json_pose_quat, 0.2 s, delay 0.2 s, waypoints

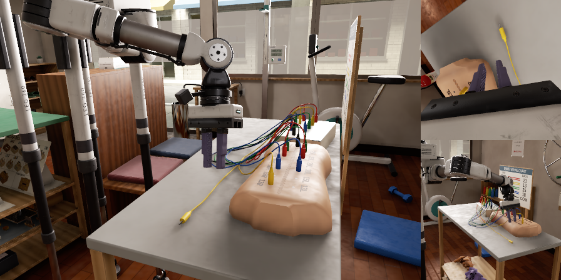R 620 -303 893, 7 -27 -96, -97 19 -12, 22. Base. Camera 847 -860 1130, -37 88 -30, 92 38 -3
{"arm": {"position": [0.620, -0.303, 0.893], "rotation": [0.060, 0.623, -0.769, 0.128], "gripper": 0.022}, "base": [0.000, 0.000, 0.000]}

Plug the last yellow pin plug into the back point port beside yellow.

{"arm": {"position": [0.600, -0.302, 0.869], "rotation": [0.167, 0.645, -0.718, 0.203]}, "base": [-0.001, 0.000, 0.000]}
